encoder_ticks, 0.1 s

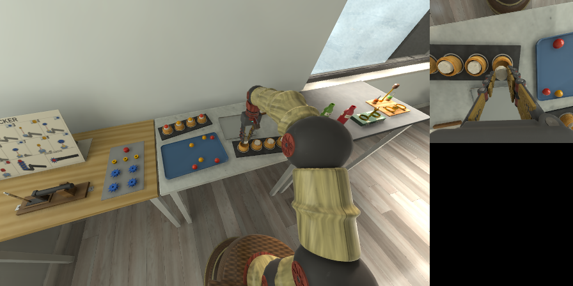R joints -9 7 41 66 1 65 -10, 645 98 94, 0 1 -100, -32 95 1, 29. Torso joints 101. Base. Camera 54 202 729, 64 8 -77, 13 -99 0
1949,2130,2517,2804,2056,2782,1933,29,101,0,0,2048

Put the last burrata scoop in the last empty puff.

1948,2128,2521,2809,2056,2776,1934,27,101,0,0,2048
